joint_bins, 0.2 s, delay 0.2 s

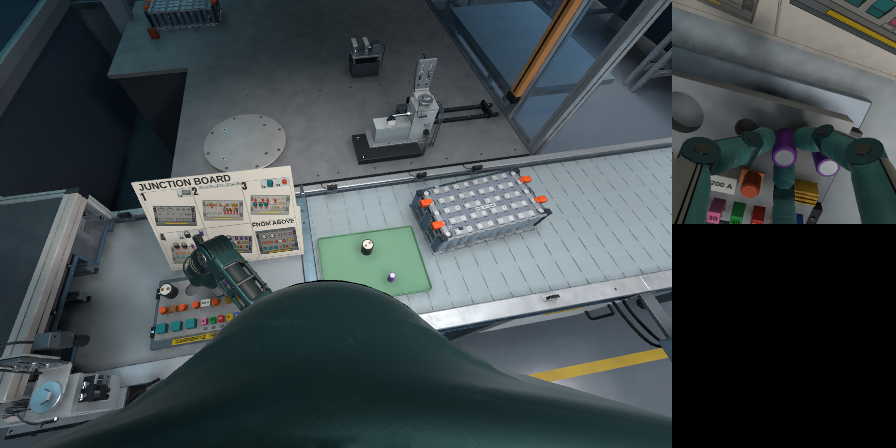R joints -40 13 85 27 -67 135, 381 308 56, 1 0 -100, -16 -99 0, 19, tips 0 -18 152, 16 9 152, -15 9 152. Torso joints 827. Base. Camera 96 -5 855, 50 -4 -87, -8 -100 0

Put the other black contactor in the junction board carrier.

131 126 144 124 117 138 71 128 121 128 133 131 128 123 131 128 128 128 128 128
